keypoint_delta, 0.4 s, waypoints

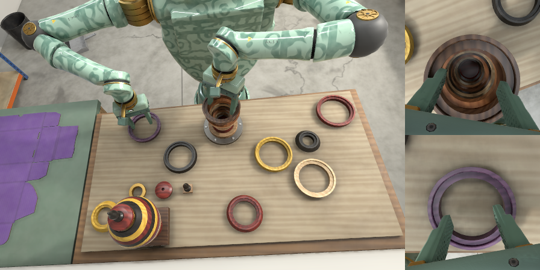R -310 764 426, 3 99 -10, -97 0 -25, 55. L -12 656 414, -11 98 -18, -85 1 53, 69. Base. Camera 1679, -10 90 43, 99 11 0

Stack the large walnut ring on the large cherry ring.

R500500500 L501502500497500503504500499 B500500500
